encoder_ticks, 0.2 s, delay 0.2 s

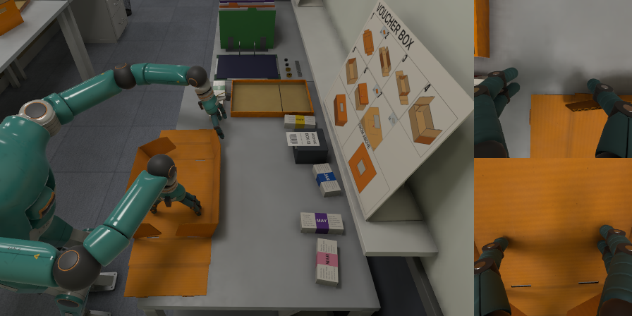R joints 119 41 -69 83 -87 90 -113, 562 0 17, 1 12 -99, 100 2 1, 126, tips 0 -73 145, 12 71 147, -12 72 146. L joints 109 74 -61 71 -97 82 -66, 693 374 57, 32 1 -95, 3 -100 0, 96, tips 0 58 145, 12 -56 146, -12 -56 146. Torso joints 304. Base. Camera 772 -595 871, -1 70 -72, 100 1 -1
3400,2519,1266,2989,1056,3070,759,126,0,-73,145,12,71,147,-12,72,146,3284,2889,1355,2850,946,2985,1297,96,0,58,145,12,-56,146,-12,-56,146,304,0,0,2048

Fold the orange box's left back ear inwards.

3386,2514,1260,2979,1054,3061,748,113,0,-66,147,12,70,147,-12,67,148,3284,2947,1370,3011,1006,3084,1400,96,0,57,146,12,-56,146,-12,-56,146,304,0,0,2048
